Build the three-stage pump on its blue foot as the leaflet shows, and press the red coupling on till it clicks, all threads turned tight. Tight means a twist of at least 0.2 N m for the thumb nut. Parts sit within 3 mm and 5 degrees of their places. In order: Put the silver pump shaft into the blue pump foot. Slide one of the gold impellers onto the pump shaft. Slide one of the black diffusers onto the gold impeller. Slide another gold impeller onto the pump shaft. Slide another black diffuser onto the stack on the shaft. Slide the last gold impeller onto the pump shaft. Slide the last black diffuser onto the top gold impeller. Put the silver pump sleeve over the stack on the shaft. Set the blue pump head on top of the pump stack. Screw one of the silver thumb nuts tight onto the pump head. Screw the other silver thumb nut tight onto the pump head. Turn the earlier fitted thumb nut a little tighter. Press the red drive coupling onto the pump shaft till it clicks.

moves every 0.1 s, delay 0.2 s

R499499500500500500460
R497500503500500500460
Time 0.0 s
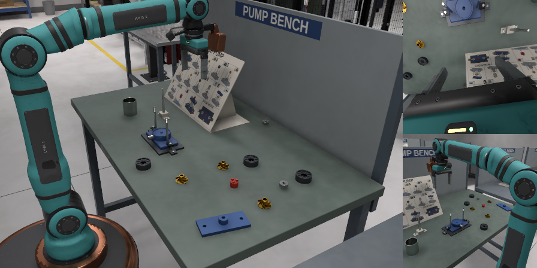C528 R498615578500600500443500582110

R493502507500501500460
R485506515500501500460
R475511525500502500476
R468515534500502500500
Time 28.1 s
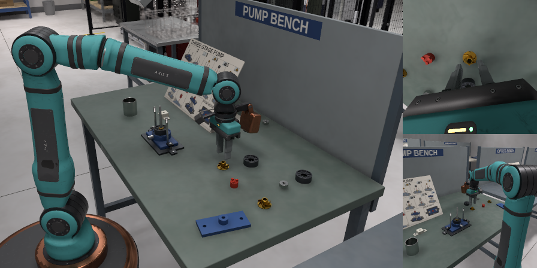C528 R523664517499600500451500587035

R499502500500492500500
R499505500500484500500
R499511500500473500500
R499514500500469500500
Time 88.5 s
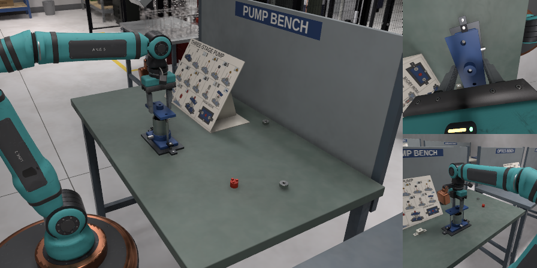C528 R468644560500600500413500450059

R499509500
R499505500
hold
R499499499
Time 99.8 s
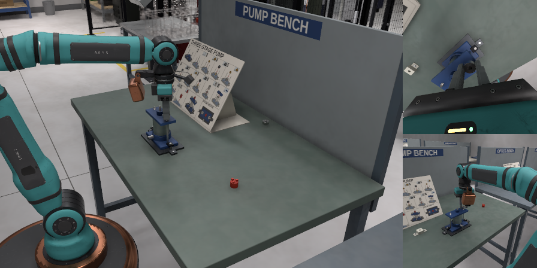C528 R475645549500600500497500400026

R499501500500568500500
R499501500500568500500
R499501500500568500500
R499501500500569500500
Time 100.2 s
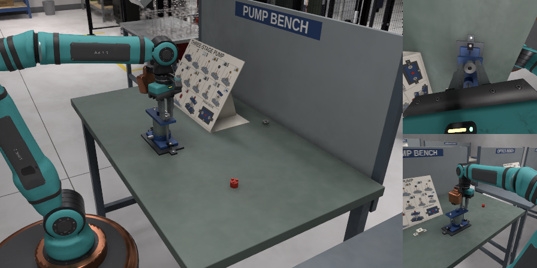C528 R475645549500600500425500434026

R499501500500569500500
R499501500500569500500
R499501500500568500500
R499501500500568500500
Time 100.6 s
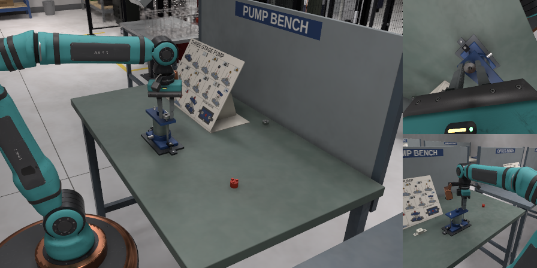C528 R475645549500600500401500512026

R499501500500569500500
R499501500500569500500
R499501500500569500500
R499501500500568500500
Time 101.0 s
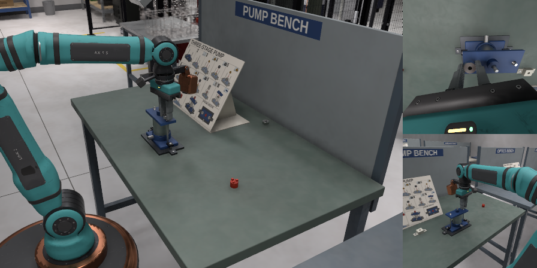C528 R475645549500600500442500582026

R499501500500568500500
R500501500500569500500
R500501499500569500500
R500501499500569500500
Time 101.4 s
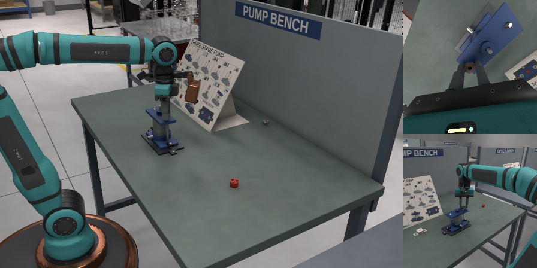C528 R474645549500600500521500598026

R499501499500568500500
R499501499500568500500
R499501499500569500500
R499501499500569500500
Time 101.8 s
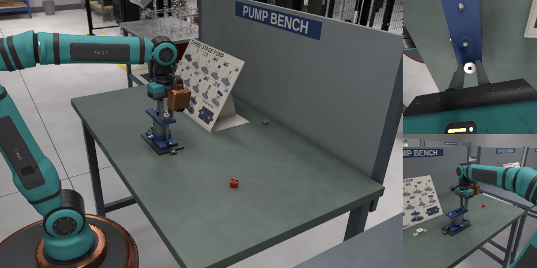C528 R475645549500600500587500549026

R499501499500569500500
R499501499500568500500
R499500499500568500500
R499500499500565500500
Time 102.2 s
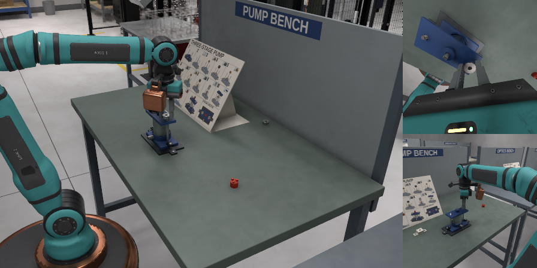C528 R475645549500600500595500468026

R499500499500546500500
hold
R499500499500507500500
hold
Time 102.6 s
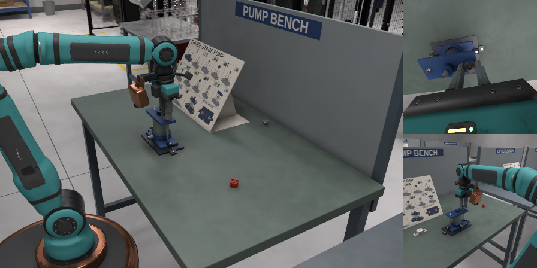C528 R475645549500600500553500415026

hold
R499500499500500500510
hold
hold
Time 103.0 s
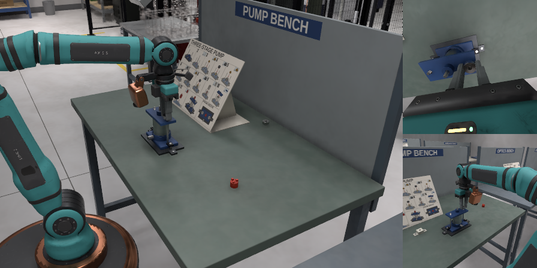C528 R475645549500600500550500414026

hold
R499499500500496500500
R499499500500477500500
R499499500500455500500
R499499500500439500500
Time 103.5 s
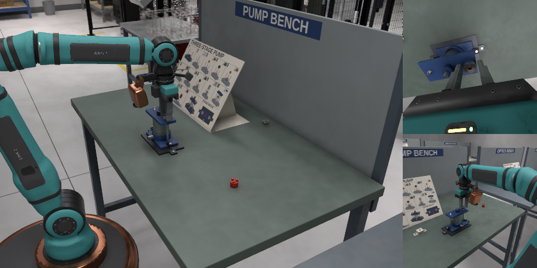C528 R475645549500600500551500414036

R499499500500433500500
R499499499500432500500
R499499499500432499500
R499499499500432499500
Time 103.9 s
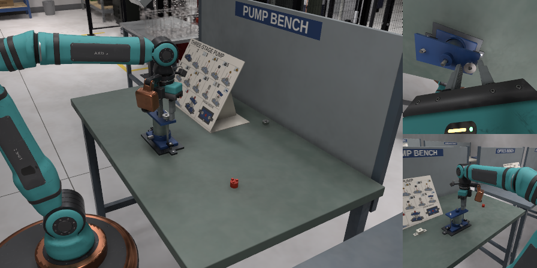C528 R475645549500600500592500462036

R499499500500432499500
R500499500500432500500
R500499500500432500500
R499499499500432500500
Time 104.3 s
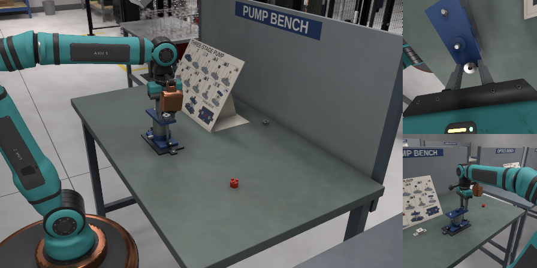C528 R474645549500600500590500543036

R499499499500432500500
R499499499500432500500
R499499500500432500500
R499499500501432500500
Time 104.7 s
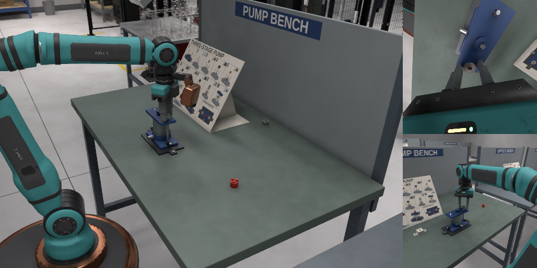C528 R475645549500600500528500596036

R499499499501432500500
R499499499501432500500
R499499499500432500500
R499499500500432500500
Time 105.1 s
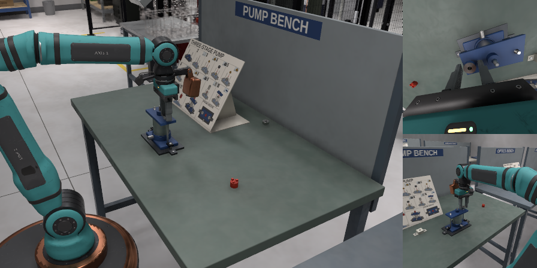C528 R475645549500600500447500585036

R499499500500433500500
R499499500501433500500
R499499499501432500500
R500499499500432500500
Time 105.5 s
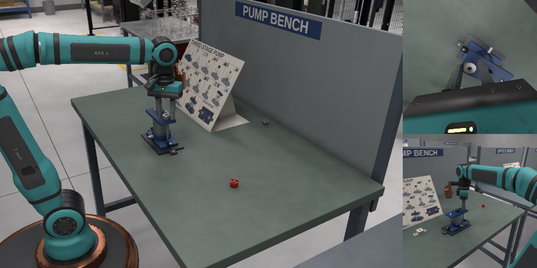C528 R474645549500600500400500508036

R500499499500432500500
R500499500500432500500
R499499500500432500500
R499499500500432500500
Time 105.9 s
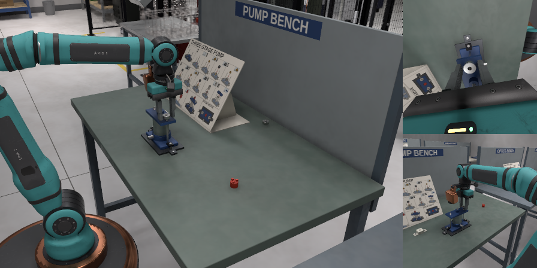C528 R475645549500600500421500439036

R499499499499436500500
R499499499499455500500
hold
R499499500500494500500
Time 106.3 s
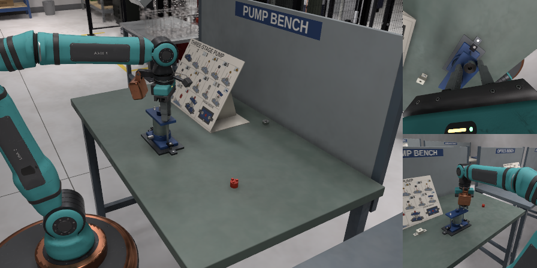C528 R475645549500600500500500400036

R499499500500500500464
hold
hold
hold
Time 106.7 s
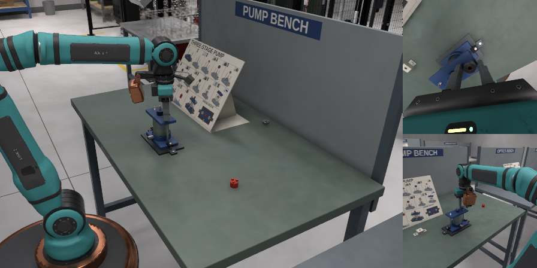C528 R475645549500600500511500401032

R499499500500504500500
R499499499500523500500
R499499499500545500500
R499499499500561500500
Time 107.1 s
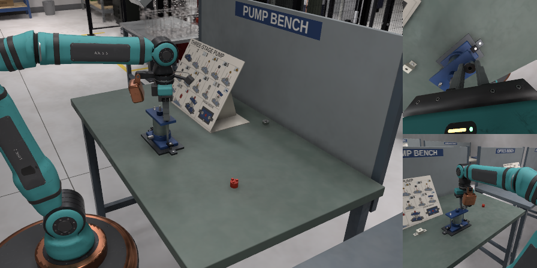C528 R475645549500600500508500400024

R499499500500567500500
R499499500500568500500
R499499499500568500500
R499499499500568500500
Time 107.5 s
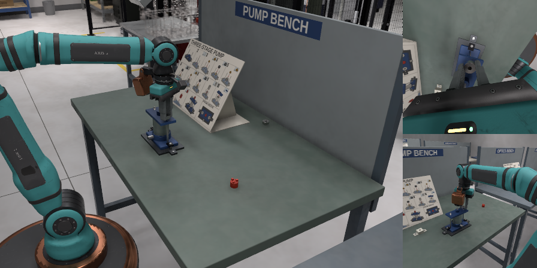C528 R475645549500600500440500420024

R499499499500568500500
R499499499500568500500
R499499499500568500500
R499499499500568500500
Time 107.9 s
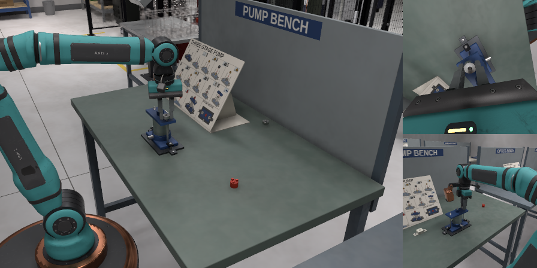C528 R475645549500600500400500491024

R499499499500568500500
R499499499500568500500
R499499499500568500500
R499499499500568500500
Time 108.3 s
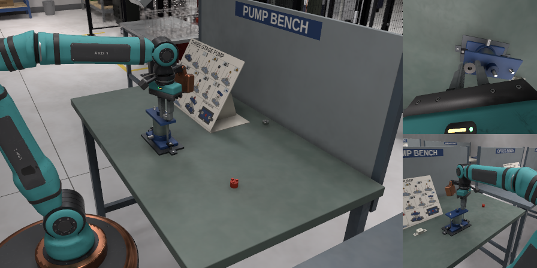C528 R475645549500600500427500568024

R499499499500568500500
R499499499500568500500
R499499500500568500500
R499499500500568500500
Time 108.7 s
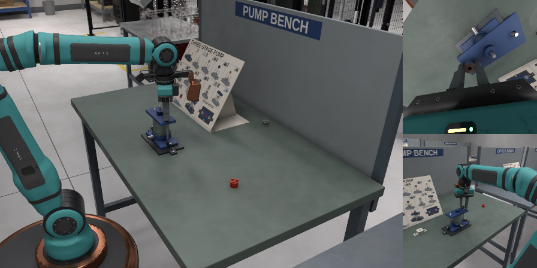C528 R475645549500600500512500599024

R499499500500567500500
R499499500500567500500
R499499500500568500500
R499499500500568500500
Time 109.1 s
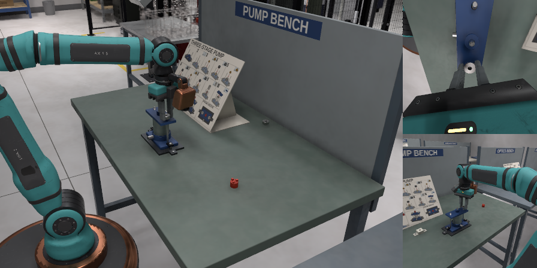C528 R475645549500600500575500566024

R499498500500568500500
R499498500500568500500
R499498500500568500500
R499498500500568500500
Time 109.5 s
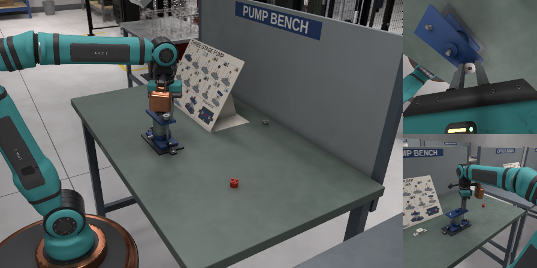C528 R475646549500600500599500488024

R499498500500564500500
R499498500500545500500
hold
hold
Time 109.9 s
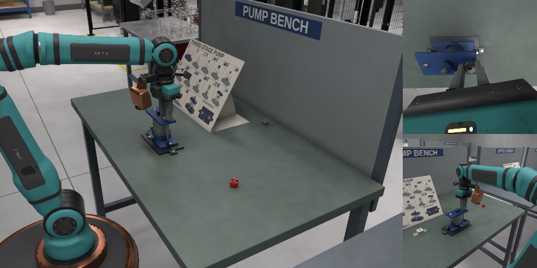C528 R475646549500600500560500420024

R499498500500501500500
hold
hold
R499498500500500500512
hold
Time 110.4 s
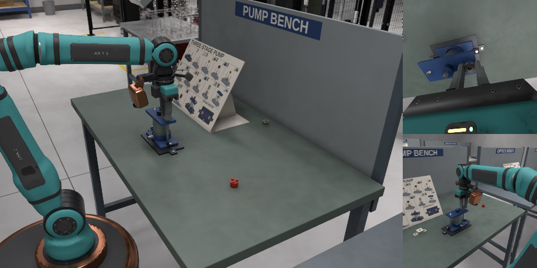C528 R475646549500600500551500414024

hold
hold
R500499499500496500500
R499499499500477500500
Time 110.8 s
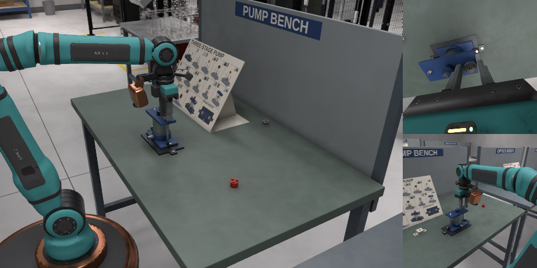C528 R474645549500600500551500414036

R499499499500455500500
R499499499500439500500
R499499500500433500500
R499499500500432500500
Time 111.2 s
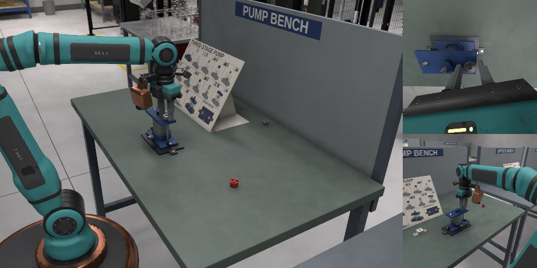C528 R475645549500600500576500435036

R499499500500432500500
R499499499500432500500
R499499499500432499500
R499499499500432499500
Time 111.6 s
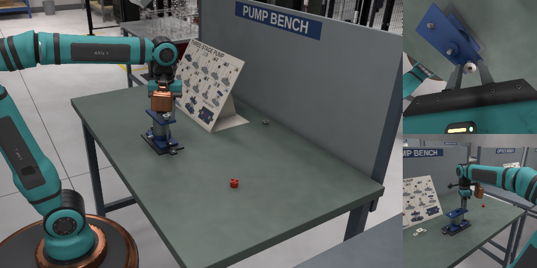C528 R475645549500600500599500513036

R499499500500432500500
R499499500500432500500
R500500500500432500500
R499499499501432500500
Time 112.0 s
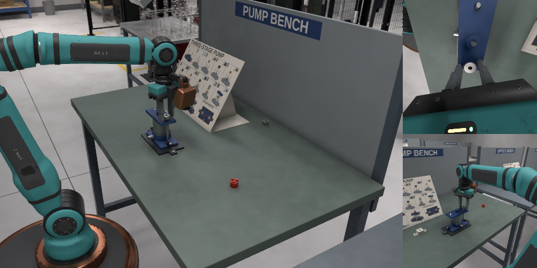C528 R475645549500600500557501582036

R499499499501432500500
R499499499501432500500
R499499500500432500500
R499499500500432500500
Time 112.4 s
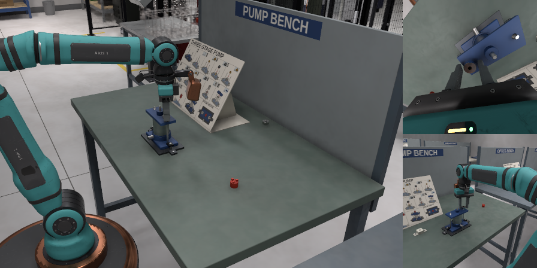C528 R475645549500600500476500597036

R499499500500432500500
R499499499501432500500
R499499499501433500500
R500499499500433500500
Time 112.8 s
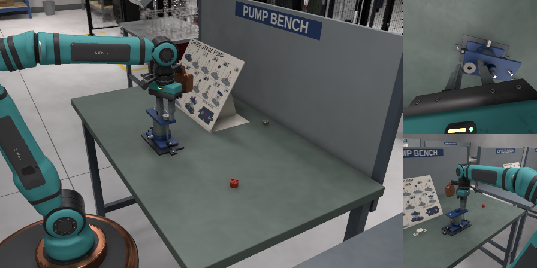C528 R474645549500600500412500547036

R500499500500432500500
R500499500500432500500
R499499500500432500500
R499499499500432500500
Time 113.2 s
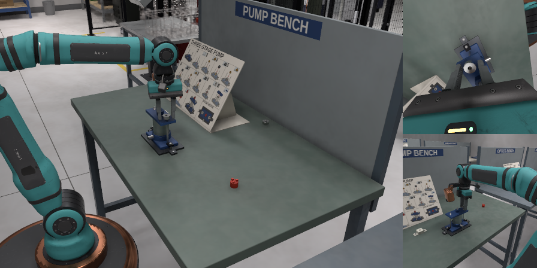C528 R475645549500600500406500466036

R499499499500432500500
R499499499500432500500
R499499500500436500500
R499499500500455500500
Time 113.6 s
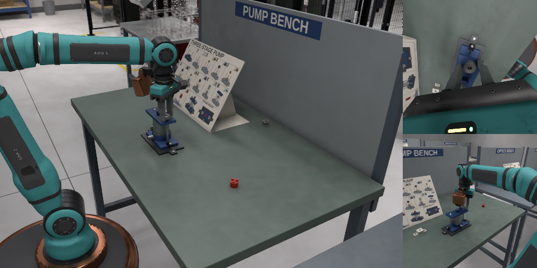C528 R475645549500600500462500408036

hold
hold
R499499499499500500464
hold
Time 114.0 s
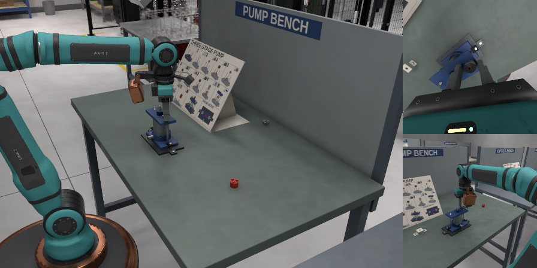C528 R475645549500600501511501401036

R499499499500500500500
hold
R500499500500504500500
R500499500500523500500
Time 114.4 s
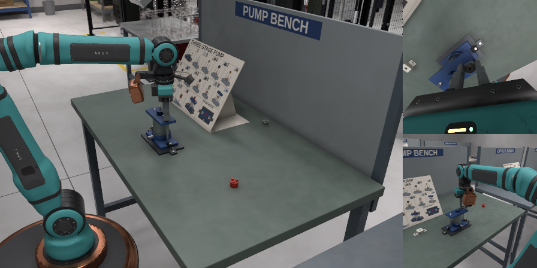C528 R474645549500600500511500401026

R500499500500546500500
R500499500500562500500
R499499499500567500500
R499499499500568500500
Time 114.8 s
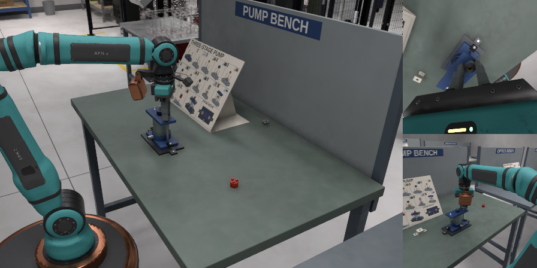C528 R474645549500600500477500403026

R499499499500568500500
R499499499500568500500
R499499499500568500500
R499499499500568500500
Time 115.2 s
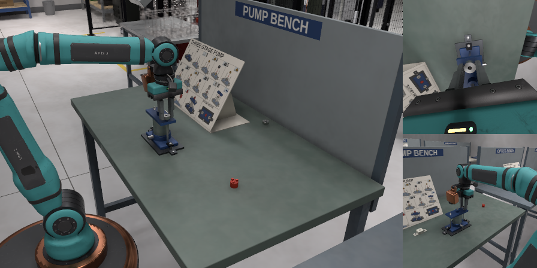C528 R475645549500600500413500451026

R499499499500568500500
R499499499500568500500
R499499499500568500500
R499499499500568500500
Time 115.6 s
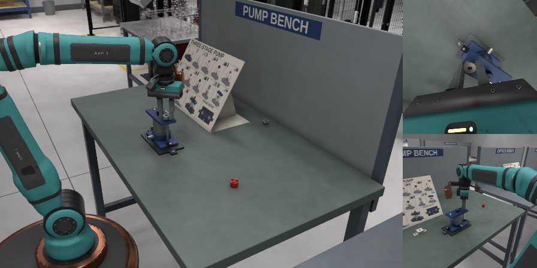C528 R475645549500600500405500532026

R499499499500568500500
R499499499500568500500
R499499499500568500500
R499499499500568500500
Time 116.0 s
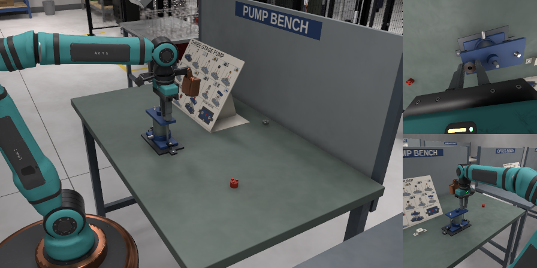C528 R475645549500600500461500592026

R499499500500568500500
R499499500500568500500
R499499500500568500500
R499498500500568500500
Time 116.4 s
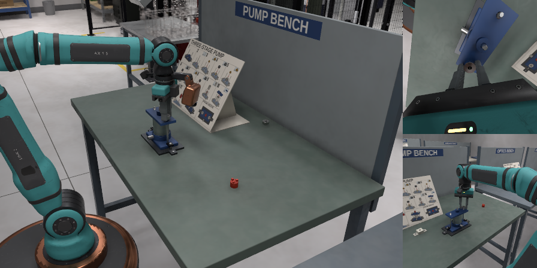C528 R475645549500600500542500591026

R499498500500568500500
R499498500500568500500
R499498500500568500500
R499498500500568500500
